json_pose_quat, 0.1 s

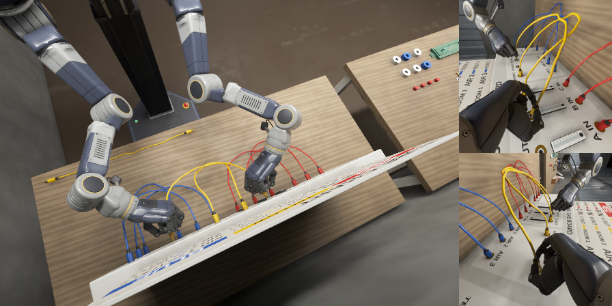R 728 -65 219, 76 1 -65, -1 100 0, 3, tips 17 34 106, 18 59 108, 7 46 62, -10 44 55, -22 43 50. L 728 225 213, 77 1 -64, -1 100 0, 3, tips 19 -34 106, 20 -58 108, 7 -46 62, -10 -44 56, -22 -42 50. Base. Camera 742 43 868, -24 20 -95, 39 92 9
{"right": {"position": [0.728, -0.065, 0.219], "rotation": [0.421, -0.003, 0.907, 0.004], "gripper": 0.003, "thumb": [0.017, 0.034, 0.106], "index": [0.018, 0.059, 0.108], "middle": [0.007, 0.046, 0.062], "ring": [-0.010, 0.044, 0.055], "little": [-0.022, 0.043, 0.050]}, "left": {"position": [0.728, 0.225, 0.213], "rotation": [0.424, -0.004, 0.905, 0.004], "gripper": 0.003, "thumb": [0.019, -0.034, 0.106], "index": [0.020, -0.058, 0.108], "middle": [0.007, -0.046, 0.062], "ring": [-0.010, -0.044, 0.056], "little": [-0.022, -0.042, 0.050]}, "base": [0.000, 0.000, 0.000]}

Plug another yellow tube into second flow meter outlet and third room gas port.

{"right": {"position": [0.730, -0.065, 0.219], "rotation": [0.422, -0.002, 0.907, 0.003], "gripper": 0.000, "thumb": [0.018, 0.048, 0.098], "index": [0.021, 0.046, 0.100]}, "left": {"position": [0.729, 0.223, 0.215], "gripper": 0.000, "thumb": [0.021, -0.047, 0.099], "index": [0.021, -0.045, 0.100], "middle": [0.007, -0.045, 0.062], "ring": [-0.011, -0.044, 0.055], "little": [-0.021, -0.042, 0.050]}}
